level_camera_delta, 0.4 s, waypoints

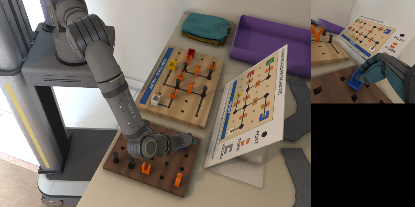R 138 761 492, 20 88 43, 96 -28 11, 10, tips 13 28 105, 18 50 106, 4 51 105. Base. Camera 1573, 4 76 65, 100 -6 0

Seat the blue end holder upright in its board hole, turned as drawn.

R500506500500500500490t502513496i499489496m500497499 B500500500
